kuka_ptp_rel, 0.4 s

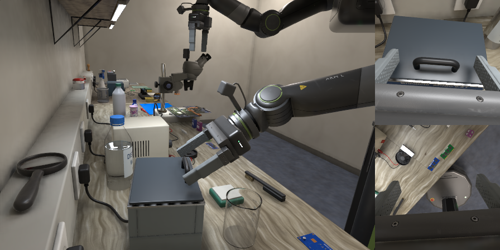R joints 62 -21 57 -4 -116 29, 596 69 1148, 0 0 -100, 0 -100 0, 110. L joints -20 38 91 -11 -30 -116, 399 578 913, 69 44 -58, 54 -84 0, 110. Torso joints 905. Camera 223 974 1124, 39 -87 -29, -91 -42 4

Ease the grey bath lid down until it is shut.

R: PTP_REL {A1 0.12, A2 0.06, A3 -0.29, A4 0.12, A5 0.15, A6 0.05}
L: PTP_REL {A1 -7.69, A2 9.89, A3 17.10, A4 11.71, A5 -13.23, A6 0.59}
L: GRIP(110.0)
